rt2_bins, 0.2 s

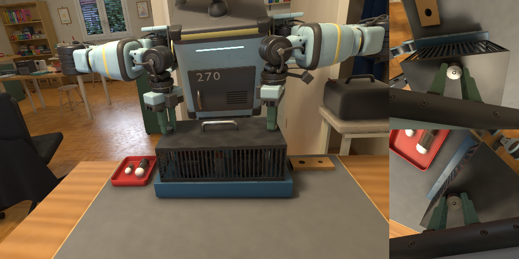R 409 -165 385, 0 0 -100, -76 65 0, 25. L 411 147 386, 0 0 -100, 94 -34 0, 25. Base. Camera 1102 21 691, -90 -14 -41, -11 99 -9

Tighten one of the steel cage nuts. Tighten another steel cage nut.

0 128 127 128 127 128 82 255 128 128 128 128 128 82 255 128 128 128
